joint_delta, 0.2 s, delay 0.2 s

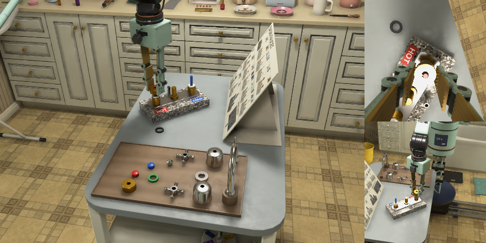R joints 5 60 73 0 47 -158, 985 -79 117, 0 0 -100, 45 89 0, 38. Torso joints 290. Base. Camera -140 -466 765, 80 21 -56, 23 -97 -3

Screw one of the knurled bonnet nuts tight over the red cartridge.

R500506500500493500463 B500500500
